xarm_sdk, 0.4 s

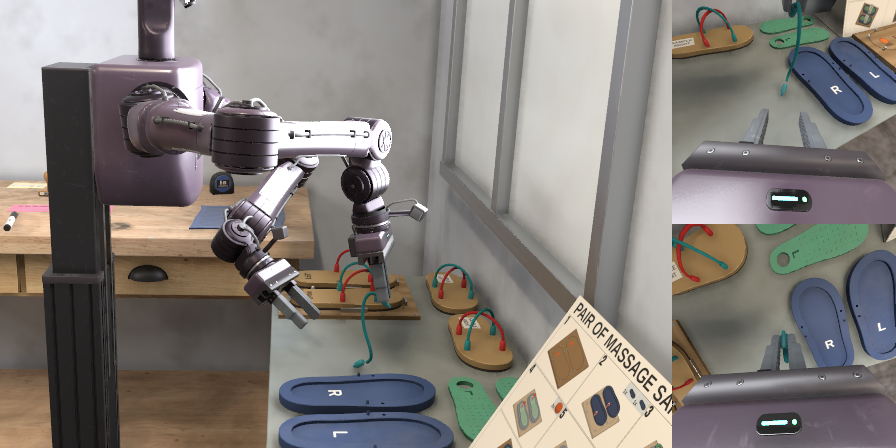R 486 -277 161, 20 -6 -98, -29 -96 0, 11. L 353 -199 84, 70 -40 -59, -50 -87 0, 44. Base. Camera 278 -1625 657, 8 96 -26, 100 -8 4
right.set_servo_cartesian([485.8, -277.1, 160.8, -179.8, -12.0, -16.9])
right.set_gripper_position(81)
left.set_servo_cartesian([353.4, -198.7, 83.9, -179.8, -53.8, -30.1])
left.set_gripper_position(338)
base.move(0.0, 0.0, 0.0)

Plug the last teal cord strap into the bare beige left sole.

right.set_servo_cartesian([464.1, -274.8, 168.0, -179.9, -1.1, -27.4])
right.set_gripper_position(3)
left.set_servo_cartesian([362.9, -214.9, 69.7, -179.9, -53.7, -30.2])
base.move(0.1, 0.1, 0.0)
